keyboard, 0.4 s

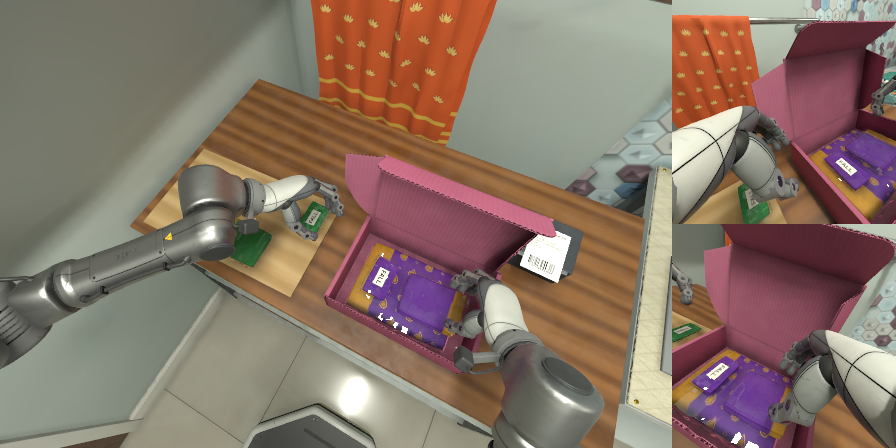R 192 596 128, -28 94 19, 38 -7 92, 53, tips 13 16 134, 25 86 135, 6 86 135, -11 86 131. L -46 578 287, 46 86 -23, -65 14 -75, 51, tips 13 -18 133, 24 -85 135, 7 -86 135, -11 -86 131. Base. Camera 729, -3 90 44, 100 4 0

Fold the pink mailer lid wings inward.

R> a11 f52 w13 k7 e5 l6 L> a11 f1 w75 k2 e7 l14 z2 thumb 0 3 0 index 0 -2 1
